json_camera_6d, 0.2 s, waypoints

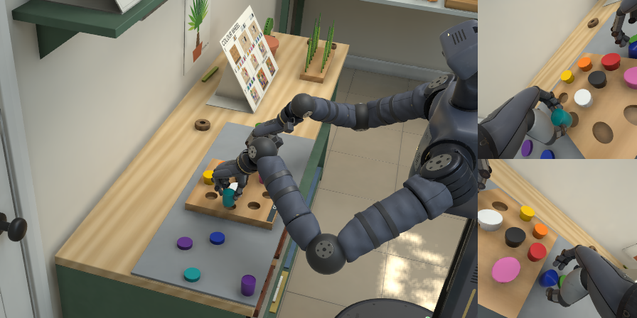R 75 -12 1909, -6 83 55, -96 -20 20, 45, tips 15 17 124, 24 76 126, 7 77 125, -10 40 66, -21 40 59. L -26 96 1698, -6 83 55, 80 37 -47, 28, tips 15 -26 124, 24 -68 125, 6 -69 125, -10 -43 56, -22 -42 51. Base. Camera 1111, 7 -83 -55
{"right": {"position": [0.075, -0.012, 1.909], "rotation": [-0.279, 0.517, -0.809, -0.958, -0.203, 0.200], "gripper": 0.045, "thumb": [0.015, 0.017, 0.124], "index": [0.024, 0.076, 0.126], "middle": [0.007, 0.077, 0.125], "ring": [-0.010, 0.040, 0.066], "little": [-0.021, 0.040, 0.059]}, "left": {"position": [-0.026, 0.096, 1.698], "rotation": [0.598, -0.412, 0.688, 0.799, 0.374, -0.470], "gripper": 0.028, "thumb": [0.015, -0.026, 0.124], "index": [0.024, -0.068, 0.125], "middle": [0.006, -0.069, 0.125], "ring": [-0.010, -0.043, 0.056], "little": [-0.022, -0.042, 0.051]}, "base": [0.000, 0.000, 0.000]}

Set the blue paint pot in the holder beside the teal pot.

{"right": {"position": [0.074, -0.005, 1.913], "rotation": [-0.288, 0.520, -0.804, -0.956, -0.213, 0.204], "gripper": 0.045, "thumb": [0.015, 0.016, 0.124], "index": [0.024, 0.076, 0.125], "middle": [0.007, 0.077, 0.125], "ring": [-0.010, 0.041, 0.066], "little": [-0.021, 0.040, 0.059]}, "left": {"position": [-0.022, 0.100, 1.708], "rotation": [0.598, -0.411, 0.688, 0.799, 0.375, -0.471], "gripper": 0.016, "thumb": [0.015, -0.027, 0.124], "index": [0.024, -0.067, 0.125], "middle": [0.007, -0.068, 0.125], "ring": [-0.010, -0.043, 0.055], "little": [-0.022, -0.042, 0.051]}, "base": [0.000, 0.000, 0.000]}
